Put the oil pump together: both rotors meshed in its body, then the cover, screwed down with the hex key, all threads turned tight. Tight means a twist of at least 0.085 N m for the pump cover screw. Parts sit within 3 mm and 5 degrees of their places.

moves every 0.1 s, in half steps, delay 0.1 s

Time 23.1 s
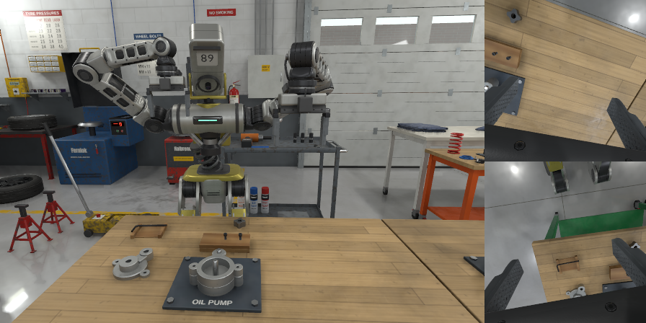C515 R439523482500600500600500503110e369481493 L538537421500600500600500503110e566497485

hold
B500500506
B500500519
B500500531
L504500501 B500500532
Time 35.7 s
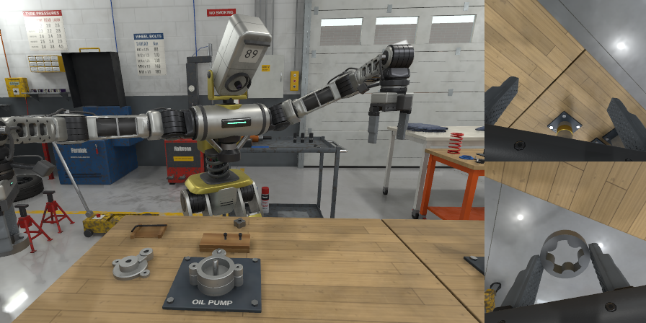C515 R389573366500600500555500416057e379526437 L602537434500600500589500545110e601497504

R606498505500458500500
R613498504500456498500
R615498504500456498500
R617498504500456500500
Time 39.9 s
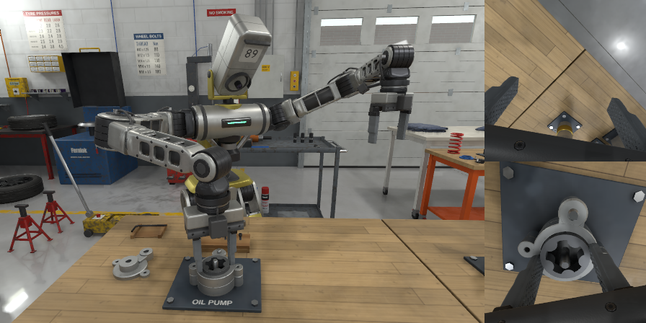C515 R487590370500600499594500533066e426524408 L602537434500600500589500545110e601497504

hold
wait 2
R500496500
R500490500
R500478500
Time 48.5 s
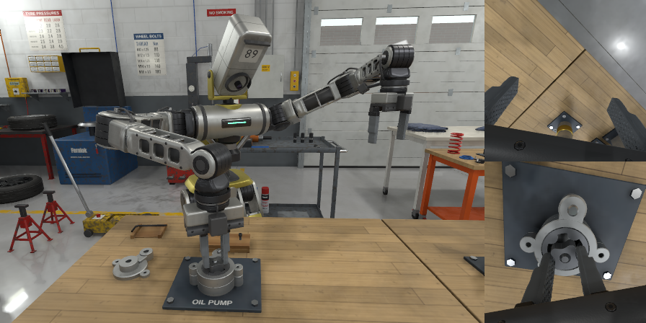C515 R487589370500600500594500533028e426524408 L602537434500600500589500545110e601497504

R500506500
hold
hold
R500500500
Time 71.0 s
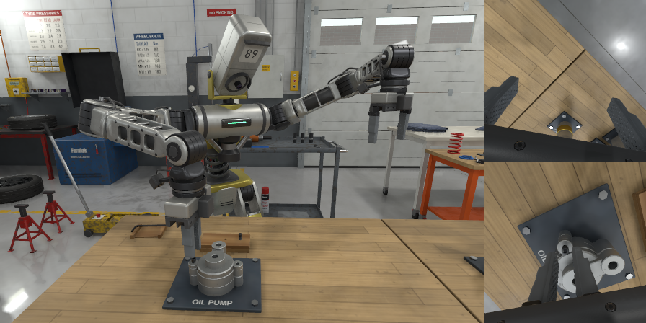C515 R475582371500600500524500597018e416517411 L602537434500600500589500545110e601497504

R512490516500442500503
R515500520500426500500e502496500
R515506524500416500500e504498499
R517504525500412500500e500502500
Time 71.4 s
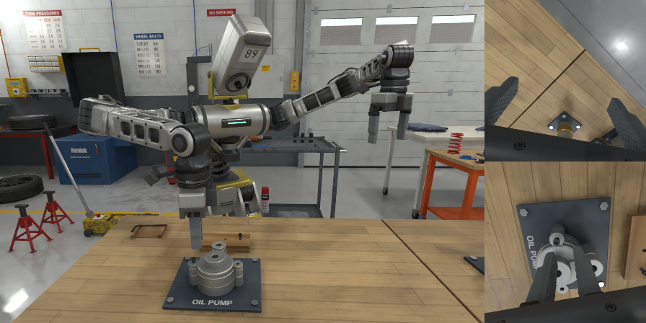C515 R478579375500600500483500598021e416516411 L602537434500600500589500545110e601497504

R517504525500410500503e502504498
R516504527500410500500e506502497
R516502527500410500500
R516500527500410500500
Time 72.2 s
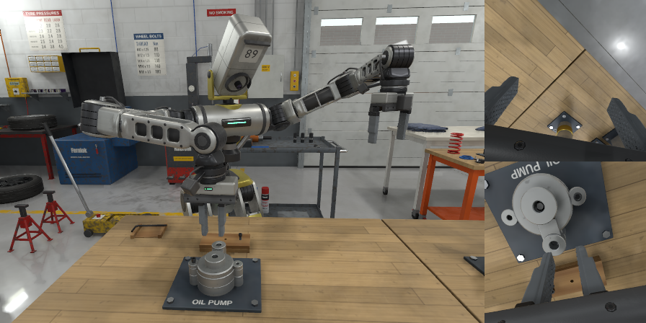C515 R485580386500600500400500503027e417517411 L602537434500600500589500545110e601497504

R517500525500410500503e510496497
R519500525500410500500
R518500527500410500500
R516502527500410500500
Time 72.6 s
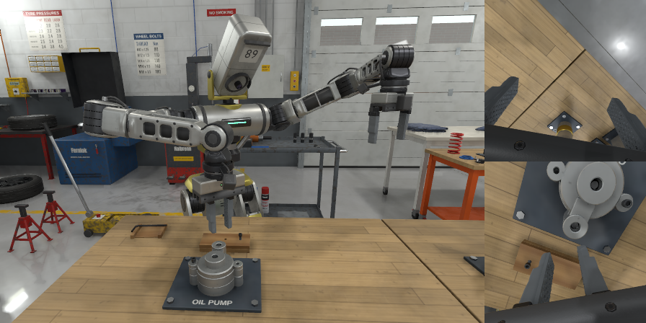C515 R488580391500600500416500446030e419517410 L602537434500600500589500545110e601497504

R517500525500410500503
R517500525500412500500
R516502527502412500500e510498497
R515506524502410500500e510498497
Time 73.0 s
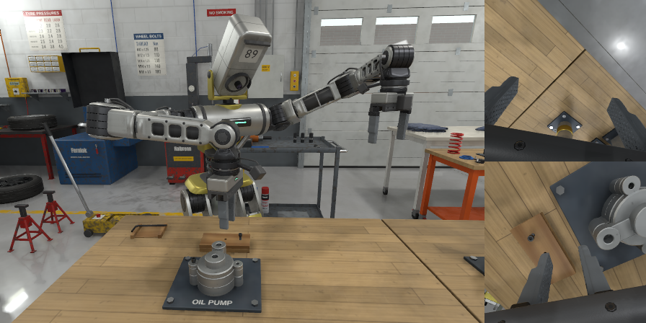C515 R492580397500600500469500405033e421518409 L602537434500600500589500545110e601497504

R515508522500410500500
R515512522500410498500
R515514520500412498500
R513516520500412500500
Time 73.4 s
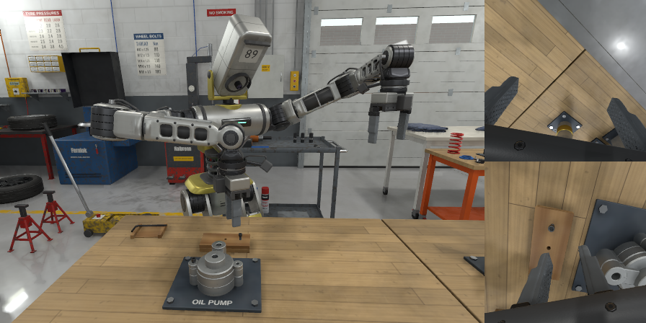C515 R495582403500600500544500410033e424519409 L602537434500600500589500545110e601497504

R513518520500414500500
R512518518500424500500e510502497
R508516513500440500500
R505510509500460500500
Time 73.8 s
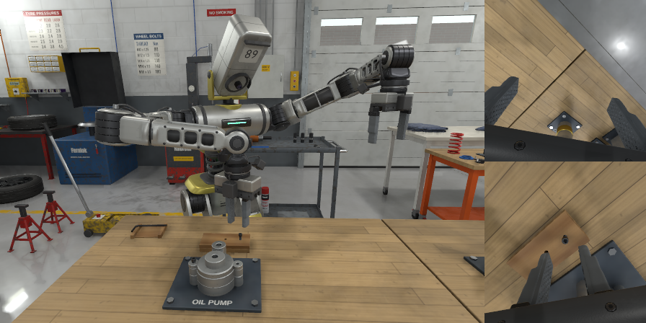C515 R498586407500600500589500454033e426521408 L602537434500600500589500545110e601497504

R503508506500478500500
R502504502500490500500
hold
hold
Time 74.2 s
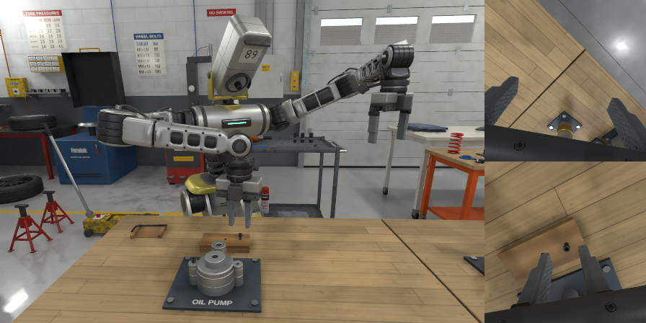C515 R499588409500600500596500474033e427522408 L602537434500600500589500545110e600497504

hold
R500508498500500500496
R500518498500500500491
R500526498
R500528498
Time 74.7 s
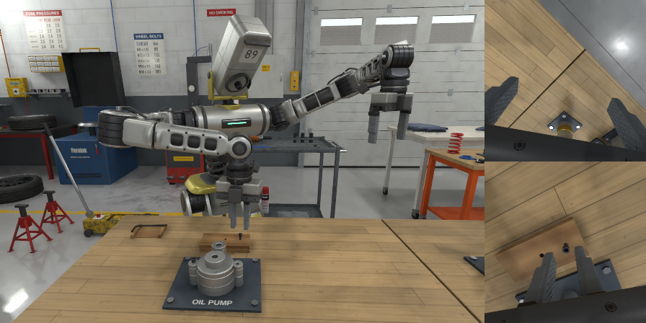C515 R499590409500600500596500474024e428523407 L602537434500600500589500545110e600497504

R500524498
R500514500
R500506500
hold
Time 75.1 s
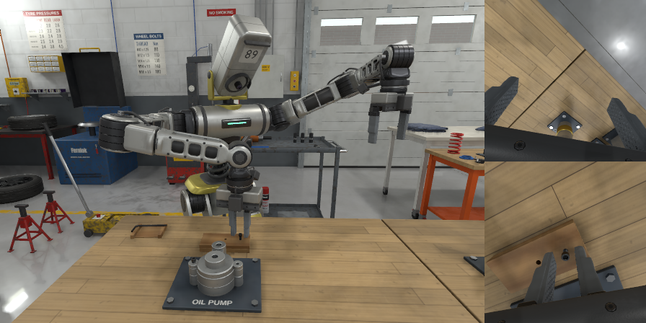C515 R499595408500600500596500474024e428525407 L602537434500600500589500545110e600497504

hold
R500500500500500500476
hold
hold
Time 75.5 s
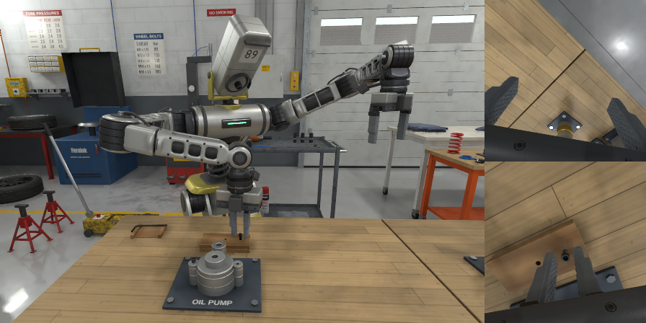C515 R499595408500600500596500474008e428525407 L602537434500600500589500545110e600497504

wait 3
R500496500
R500490500
R500482500
R500476498
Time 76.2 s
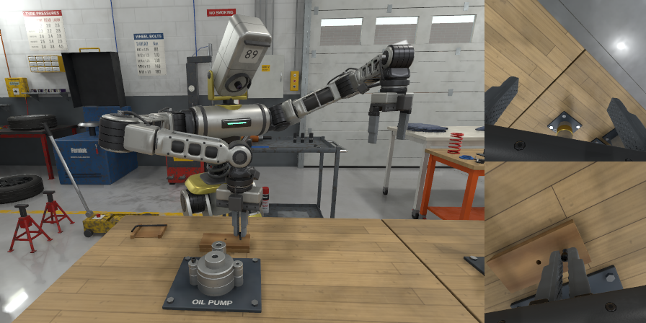C515 R499594408500600500596500474008e428525407 L602537434500600500589500545110e600497504

R499468492500492500500
R499462480500480500500
R498460457500460500500
R499464435500442500500
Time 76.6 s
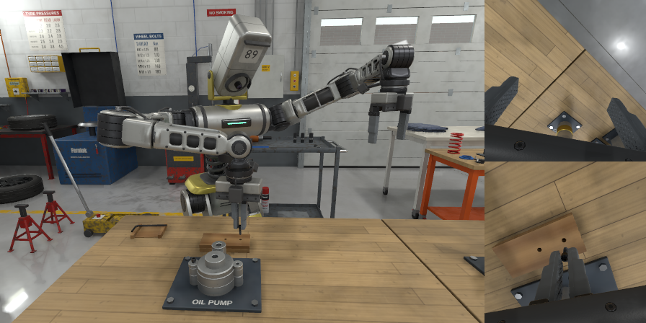C515 R499587406500600500598500481008e427522408 L602537434500600500589500545110e600497504

R496474415500428500500
R496482400498416500500
R496490398498414500500e527496496
R495494404498420500500e533498495
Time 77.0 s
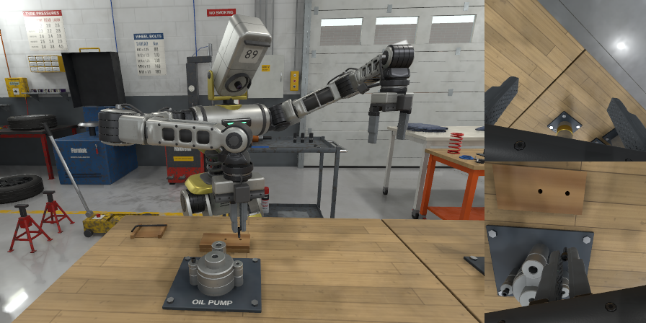C515 R499581388500600501595500533008e429522407 L602537434500600500589500545110e600497504

R497498423498436500500
R497506447498456500500
R498508471498476500500
R500508488498488500500
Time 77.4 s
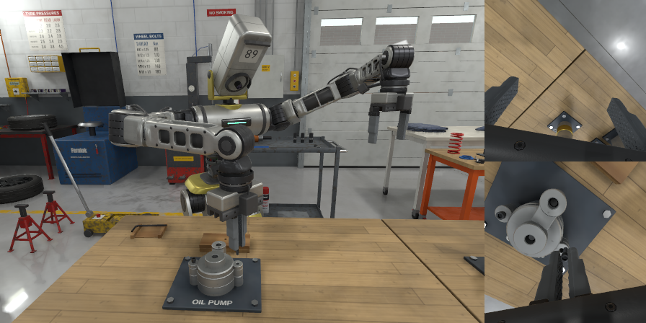C515 R498580371500600500569499573008e435522407 L602537434500600500589500545110e601497504

R501506496
hold
hold
hold
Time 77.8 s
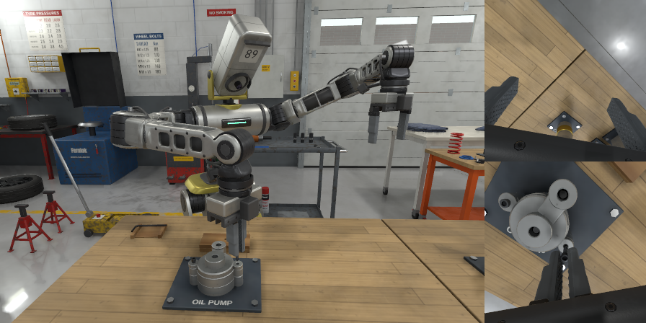C515 R498582370500600500565500576008e436523407 L602537434500600500589500545110e601497504

hold
R500504500
R500508500
R500510500
R500510500
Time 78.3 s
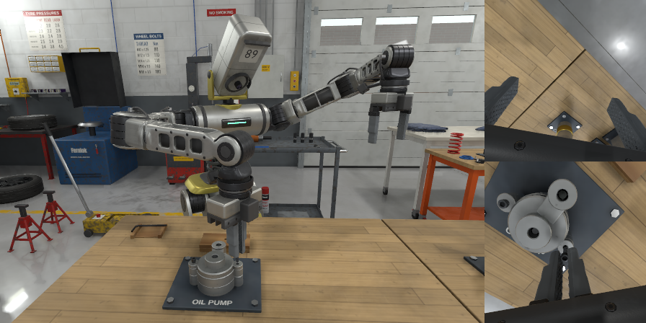C515 R498582370500600500565500576008e436524407 L602537434500600500589500545110e601497504

R500512500
R500512500
R500510500
R500510500
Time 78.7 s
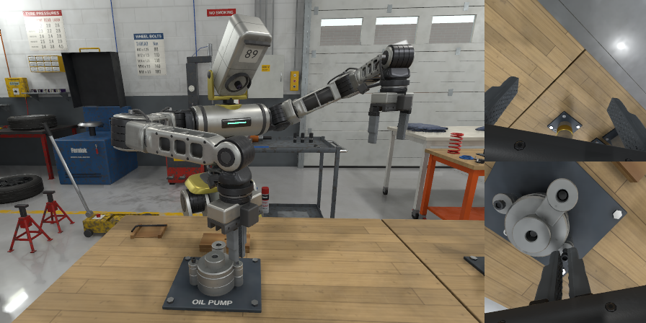C515 R498585370500600500565500576008e436525406 L602537434500600500589500545110e601497504

R500510500
R500510500
R500508500
R498506500
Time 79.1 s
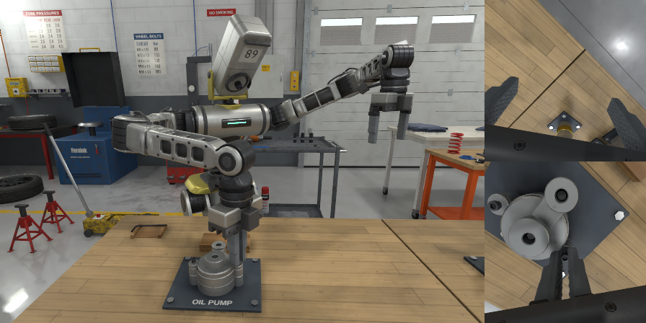C515 R498587370500600499565500576009e436526406 L602537434500600500589500545110e601497504

hold
hold
R498506500502506500500
R498504500502514500500
R498504500500530502500
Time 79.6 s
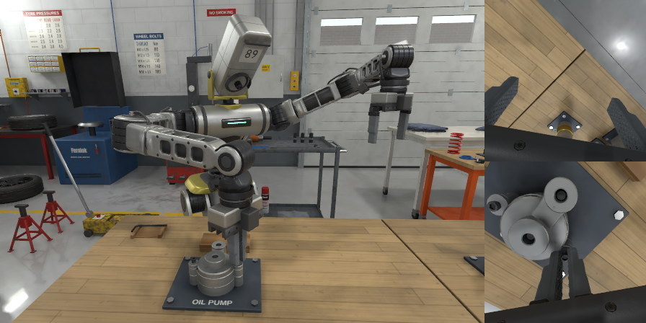C515 R498587370501600500566500575008e436526406 L602537434500600500589500545110e601497504

R498504500500550502500
R498504500502576500500
R498504500502598500500
R498504500500608500500
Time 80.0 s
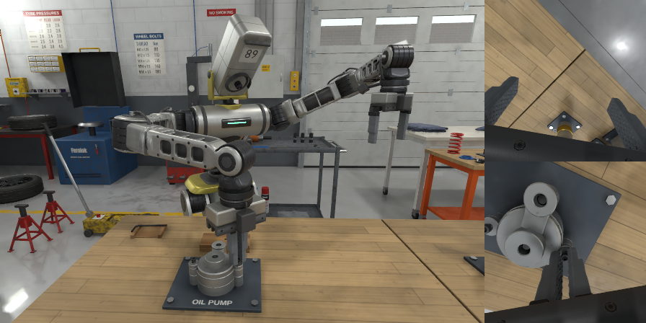C515 R498587370500600500589500546008e436526406 L602537434500600500589500545110e601497504

R498504500500610500500
R500504500500608500500e502492500
R500504500502608500500
R500504500502610500500
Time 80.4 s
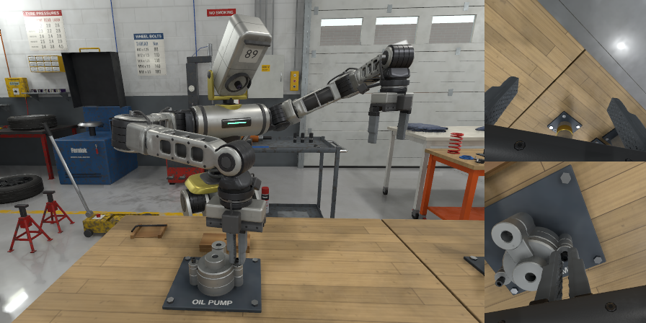C515 R498587370500600500597500476008e436525406 L602537434500600500589500545110e601497504

R500504500500610500500
R500504498500610500500
R500504498500610500500
R500504498500608500500
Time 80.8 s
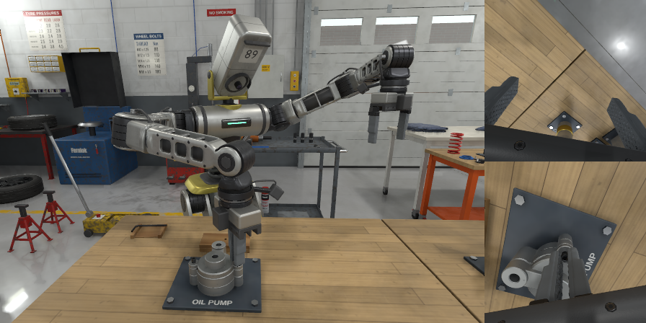C515 R498587370500600500540500408008e436524406 L602537434500600500589500545110e600497504

R500504498500608500500
R500504498500610500500e502492500
R500504498500610500500
R500504498500610500500
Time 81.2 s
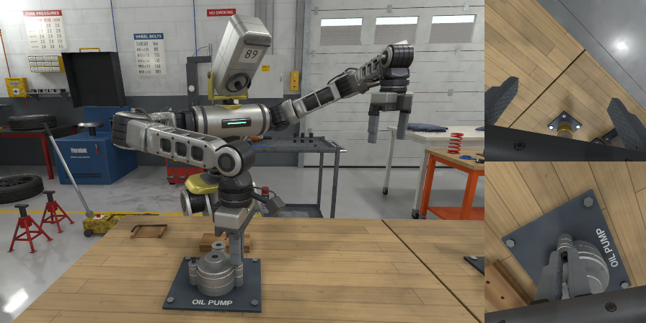C515 R498587370500600500460500408008e436523407 L602537434500600500589500545110e601497504

R500504498500610500500
R500504498500608500500
R500504498500608500500
R500504498500610500500e504490501
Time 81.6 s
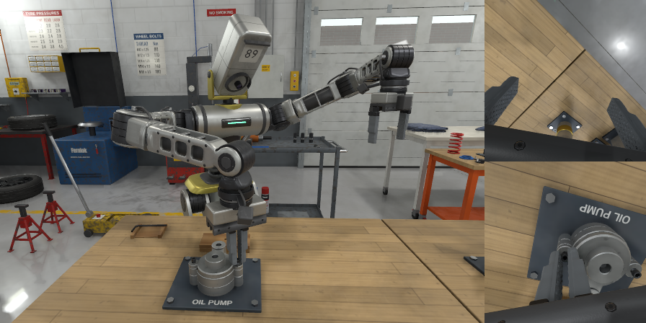C515 R498587370500600500409500458008e436523407 L602537434500600500589500545110e601497504

R498504498500610500500
R498504498500610500500
R498504498500610500500
R498504498500608500500
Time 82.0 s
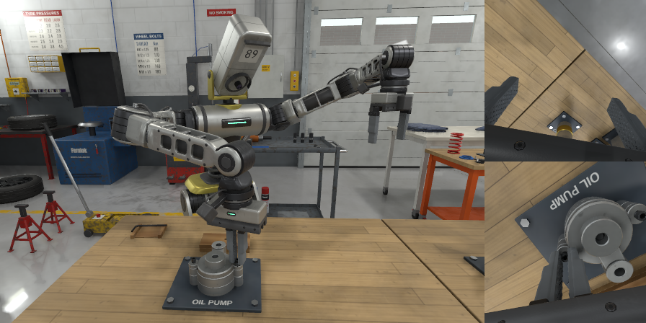C515 R498587370500600500407500537008e437521407 L602537434500600500589500545110e601497504

R498504498502608500500
R498504498502610500500
R498504498500606502500e506490501
R498504498500586502500
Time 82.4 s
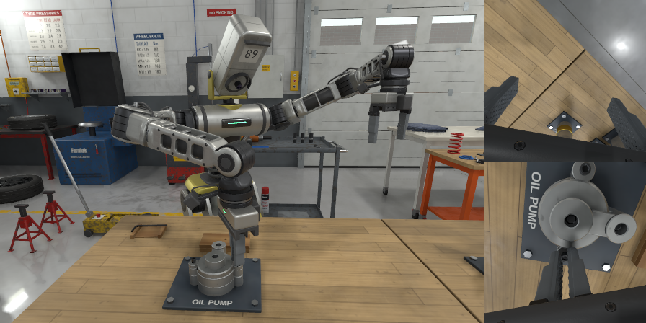C515 R498587370501600500474500596008e437520407 L602537434500600500589500545110e601497504

R498504498500562500500
R498504498500534500500
R498504498500512500500
hold
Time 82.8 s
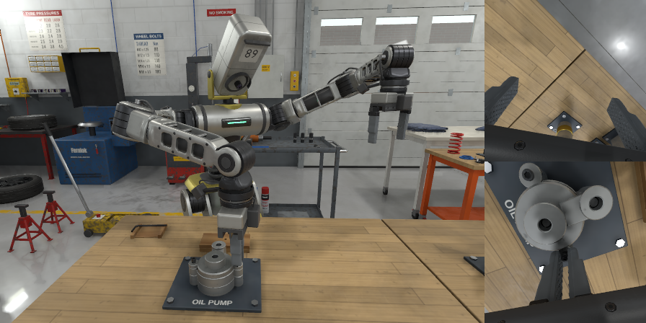C515 R498587370500600500521500598008e438519407 L602537434500600500589500545110e601497504

hold
R500500500
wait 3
R500500500500500500510
hold
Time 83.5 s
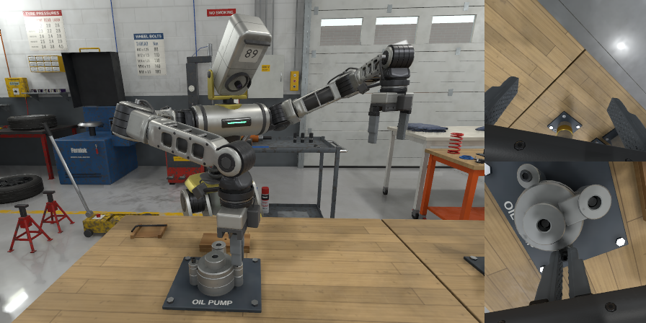C515 R498587370500600500522500598008e438519407 L602537434500600500589500545110e601497504

hold
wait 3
R500494498
R498486498
R498470500
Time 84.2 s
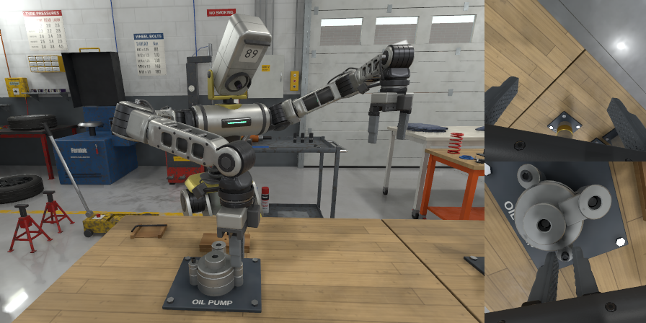C515 R498587370500600500522500598018e438518407 L602537434500600500589500545110e601497504

R500458500
R500450500
R500452500
R500464500
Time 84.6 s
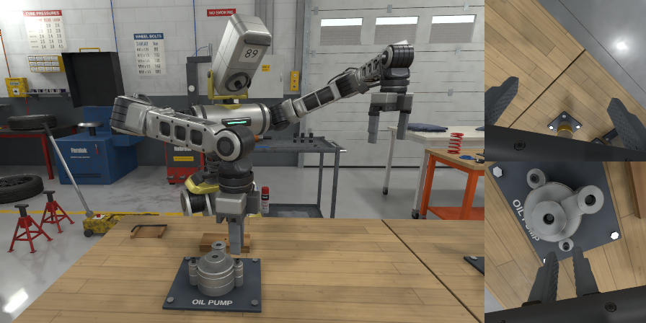C515 R498579370500600500522500598018e437515408 L602537434500600500589500545110e601497504

R500478500
R500490500
hold
hold
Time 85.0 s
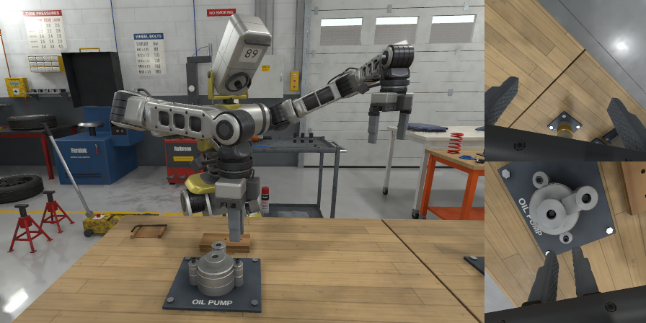C515 R498573370500600500522500598018e437512408 L602537434500600500589500545110e601497504

hold
R500500500 B500500498
B500500491
B500500481
B500500471
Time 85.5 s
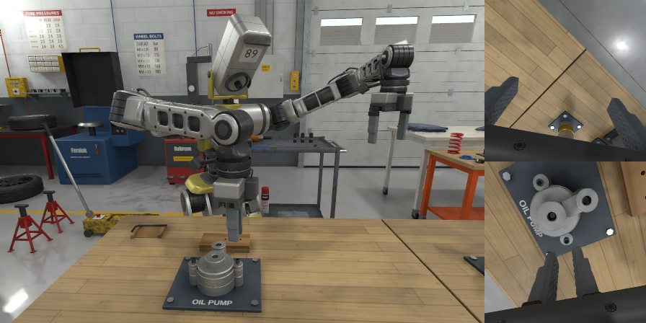C515 R497573370500600500523500597018e436512409 L601537433500600500590500544110e600497503

R498500500 L498500498 B500500462
R498500500 B500500453
R498500500500502500500 B500500445
R498500500 L498500500 B500500439
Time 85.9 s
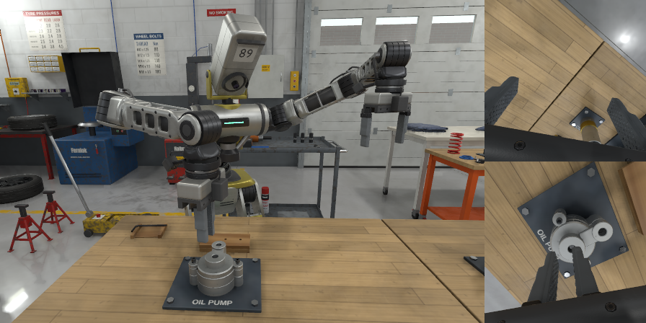C515 R480573369500600500534500594018e424512415 L591537420500600500594500534110e598497490

R498500500 B500500433
L498500500 B500500428
B500500424
B500500422
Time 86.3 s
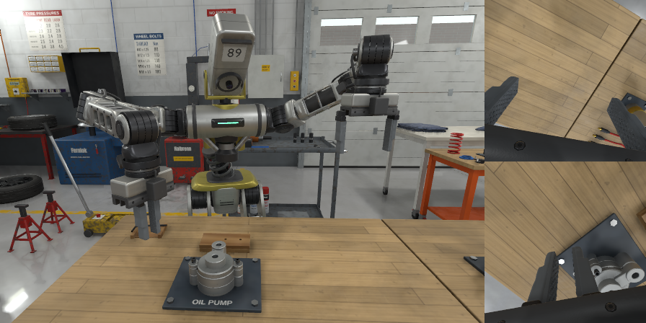C515 R449573373500600500553500585018e404512429 L569537400500600500599500514110e590497467

B500500422
B500500422
B500500423
B500500426
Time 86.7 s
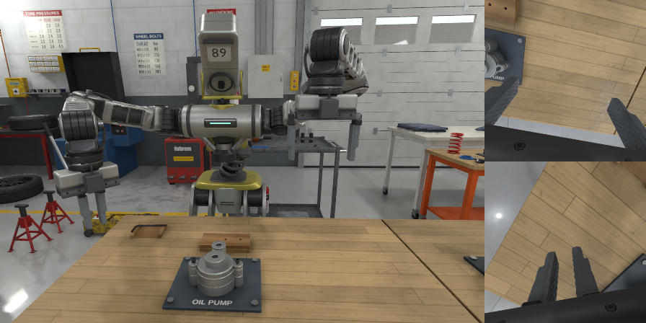C515 R420573383500600500570500572018e385512451 L542537384500600500600500493110e575497443

B500500430
B500500435
B500500442
B500500449
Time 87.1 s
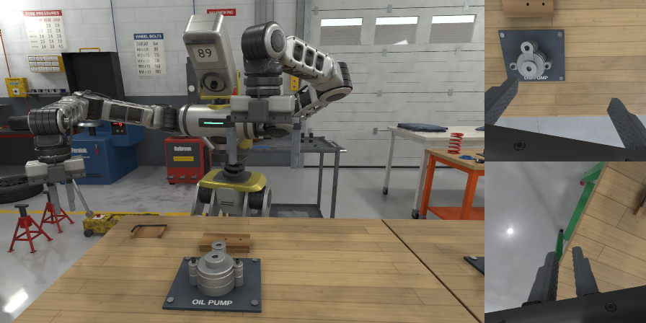C515 R389573403500600500585500552018e373512474 L507537374500600500595500468110e557497425

B500500457
L502500500 B500500466
R502500498 B500500476
L502500498 B500500485
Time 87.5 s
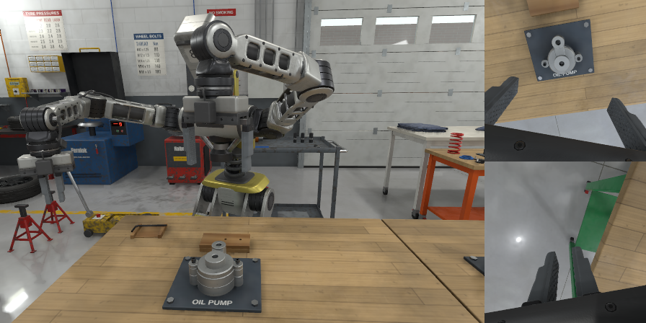C515 R374573417500600500592500540018e368512489 L488537372500600500590500456110e543497416

R502500498 L504500499
hold
hold
hold
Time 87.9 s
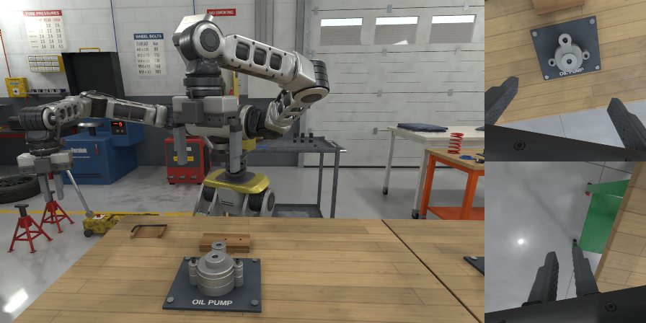C515 R372573420500600500593500538018e368512492 L485537372500600500589500454110e541497414

hold
R512504504500492500500 L505504505
R527508506500484500506 L515510510
R549514511500472500500 L526516518
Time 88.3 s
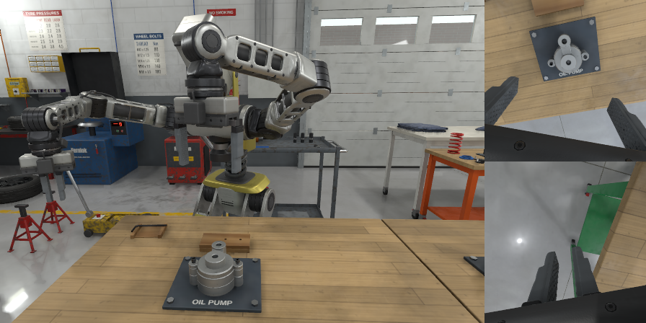C515 R374574420500600500591500542018e368512492 L486538373500600500589500453110e542497414

R569522514500458500510 L537522527
R587526516500446500500 L548530535
R600528518500440500505 L559536541
R608528519500438500500 L564540545
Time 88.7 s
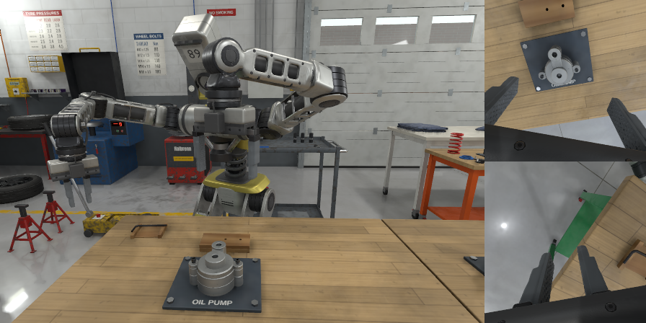C515 R390578424500600500572500570035e367513492 L494543379500600500589500453110e553500416

R608528519500436500504 L566540546
R608528519500436500500 L566538546
R606530519500438500500 L565538543e566534535
R595530515500444498500 L555534538
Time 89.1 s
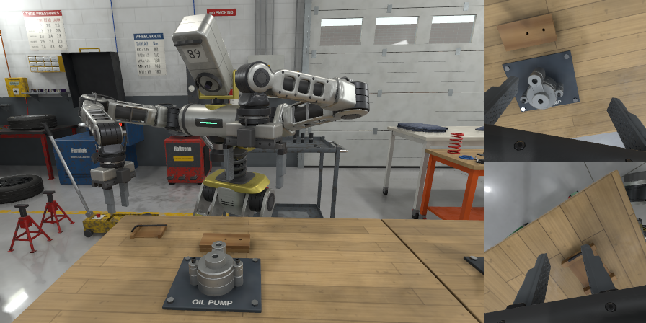C515 R414585429499600500530501595039e371515487 L509552390500600500589500454110e570508423

R577528513502452498500 L544526530
R553522509500466500500 L529518522
R532514504500480500500 L518510513
R514508502 L509504505
